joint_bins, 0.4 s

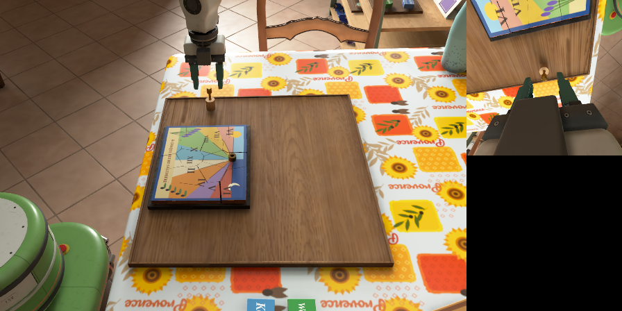R joints -90 84 121 110 -73 -63 65, 610 220 93, 0 0 -100, -100 1 0, 51. Torso joints 491. Base. Camera 730 -780 759, -5 74 -68, 100 3 -4

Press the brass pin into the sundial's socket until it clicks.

129 121 133 121 134 131 129 75 128 128 128 128
